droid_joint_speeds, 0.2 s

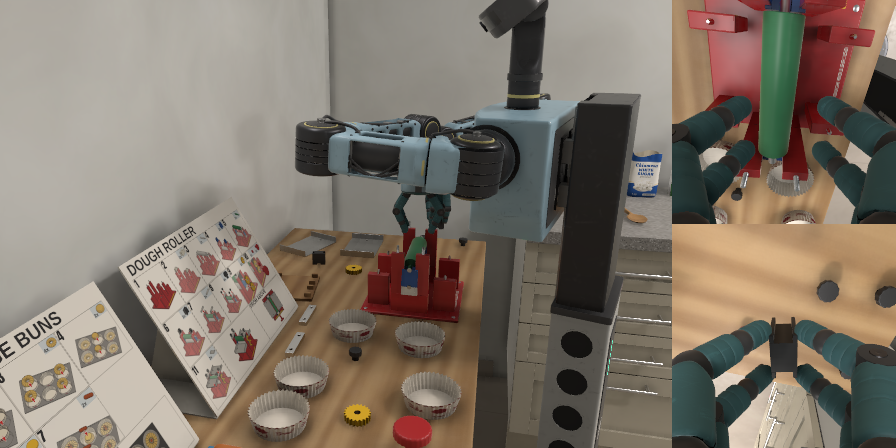R joints 98 83 -110 139 82 -82 115, 323 -269 124, -1 -1 -100, 52 -85 0, 15, tips 19 -16 131, 19 15 131, -19 16 131, -19 -15 131. L joints 95 18 -90 127 94 -88 130, 268 -4 188, -1 -1 -100, -94 -35 1, 44, tips 19 31 131, 19 -30 131, -19 -30 131, -19 30 131. Torso joints 707. Base. Camera -215 1160 612, 49 -81 -32, -86 -51 -2

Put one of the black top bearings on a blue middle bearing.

[0.00, -0.04, 0.00, -0.02, 0.01, 0.00, 0.02, 1.00, 0.000, 0.000, 0.000, 0.000, 0.000, 0.000, 0.000, 0.000, 0.000, 0.000, 0.000, 0.000, -0.01, 0.03, 0.00, 0.01, 0.00, 0.01, -0.03, 0.60, 0.000, 0.000, 0.000, 0.000, 0.000, 0.000, 0.000, 0.000, 0.000, 0.000, 0.000, 0.000, 0.000, -0.031, -0.147, 0.49]
